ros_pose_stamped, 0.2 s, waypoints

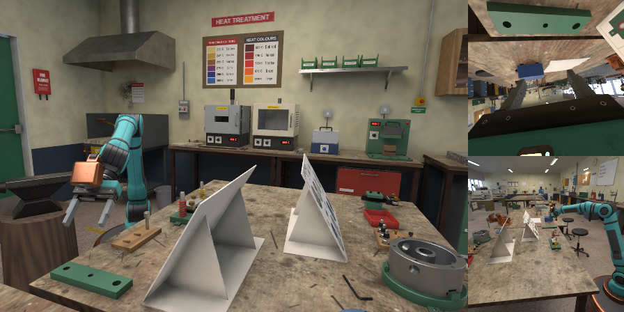R 1003 191 156, 81 -1 -59, 0 100 -1, 80. Base. Camera 1662 565 445, -99 2 -17, 1 100 2
pose: {position: {x: 1.0027, y: 0.1915, z: 0.1556}, orientation: {x: 0.000, y: 0.892, z: -0.004, w: 0.453}}
gripper: {position: 0.0801}
base: {forward: 0.0000, left: 0.0000, turn_left: 0.000}

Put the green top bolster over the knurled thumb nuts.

pose: {position: {x: 1.0082, y: 0.1901, z: 0.1380}, orientation: {x: -0.124, y: 0.887, z: 0.062, w: 0.441}}
gripper: {position: 0.0800}
base: {forward: 0.0008, left: -0.0004, turn_left: 0.000}
